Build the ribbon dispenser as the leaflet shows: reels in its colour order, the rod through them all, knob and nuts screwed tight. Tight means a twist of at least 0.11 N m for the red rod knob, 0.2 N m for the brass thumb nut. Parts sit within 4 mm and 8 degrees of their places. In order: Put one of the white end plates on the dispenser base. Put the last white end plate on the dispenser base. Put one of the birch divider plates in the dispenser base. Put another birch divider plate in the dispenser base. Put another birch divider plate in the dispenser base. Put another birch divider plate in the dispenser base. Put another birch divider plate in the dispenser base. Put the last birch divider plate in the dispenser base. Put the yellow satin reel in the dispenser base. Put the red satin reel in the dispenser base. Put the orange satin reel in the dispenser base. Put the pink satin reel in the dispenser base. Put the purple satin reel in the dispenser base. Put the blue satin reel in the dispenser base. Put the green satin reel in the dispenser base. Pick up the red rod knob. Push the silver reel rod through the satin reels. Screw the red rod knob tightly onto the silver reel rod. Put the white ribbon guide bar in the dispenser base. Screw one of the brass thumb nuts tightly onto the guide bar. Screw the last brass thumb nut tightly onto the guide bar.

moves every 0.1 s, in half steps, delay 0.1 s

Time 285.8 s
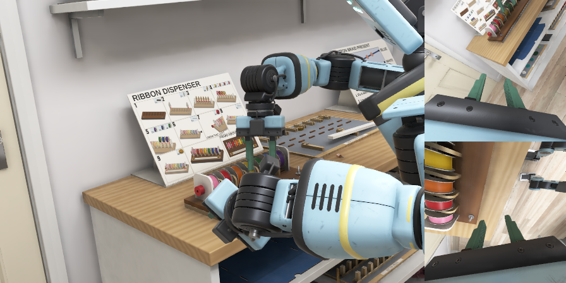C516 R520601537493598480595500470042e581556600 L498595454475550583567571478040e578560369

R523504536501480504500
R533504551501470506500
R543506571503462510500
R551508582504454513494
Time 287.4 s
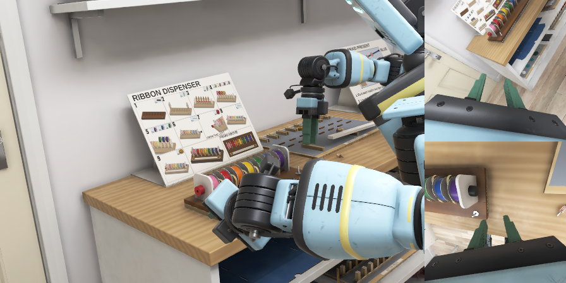C516 R564607606486597480546524586036e643568642 L498595454475550583567571478040e578560369

R554506588508450513500e582502505
R554506590508450513500e575502500
R554506588508450513500e573504496
R554508590508450513500e568500493
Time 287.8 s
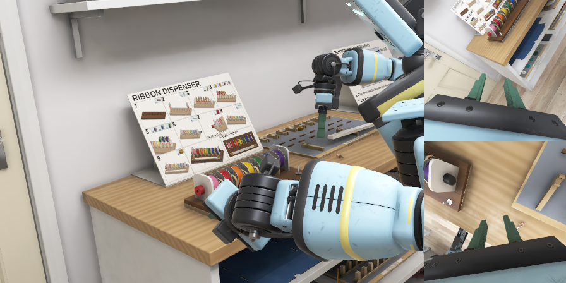C516 R576608626484597480509521597036e661569642 L498595454475550583567571478040e578560369

R554508588508450513500
R554508588508450513500
R554506590510450514500
R554508590511450512500
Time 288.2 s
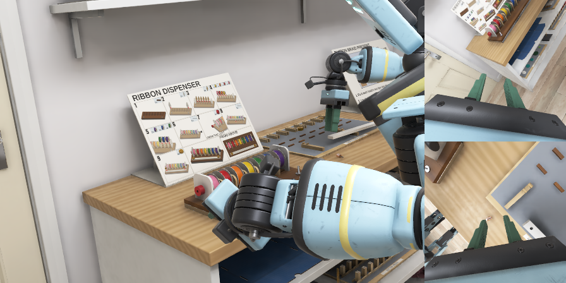C516 R586610643482596480475515596036e670569640 L498595454475550583567571478040e578560369

R552508588511450512500
R551506586510452514500
R546506575509458511500
R538504560507466509500
